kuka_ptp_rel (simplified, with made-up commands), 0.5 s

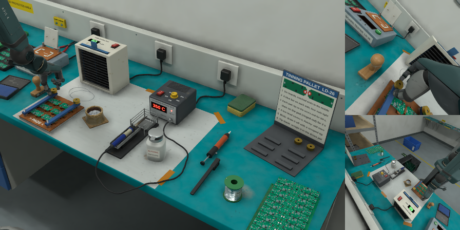R joints -22 29 135 -20 0, 467 185 49, 0 0 -100, 92 38 0, 16, tips 14 25 124, 16 67 125, 7 45 75. Torso joints 574. Base. Camera 38 -1150 917, 47 65 -60, 81 -59 0

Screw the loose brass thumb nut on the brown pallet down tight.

GRIP(0.0)
SET_thumb({thumb_x -6.2, thumb_y 13.7, thumb_z -0.8})
SET_index({index_x 7.7, index_y -13.2, index_z -1.8})
